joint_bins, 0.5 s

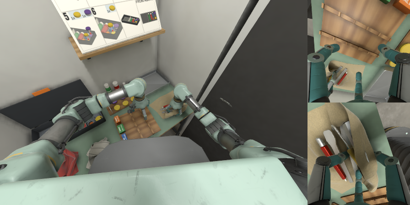R joints 32 20 -36 81 74 -120 -79, 500 -200 821, 0 0 -100, -86 51 0, 55, tips 0 -35 147, 28 17 147, -34 19 146. L joints 56 16 -75 91 96 -115 6, 472 40 904, 0 0 -100, 20 98 0, 104, tips 0 60 147, 52 -30 147, -52 -30 147. Torso joints 508. Base. Head -5 55. Camera 99 -7 1532, 57 -5 -82, -9 -100 0

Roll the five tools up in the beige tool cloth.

127 129 128 131 129 127 128 75 128 128 128 131 130 129 132 124 129 128 128 128 128 128 128 128 188 128 128 128 128 128 128 128 128 128 128 128 128 128 128 128
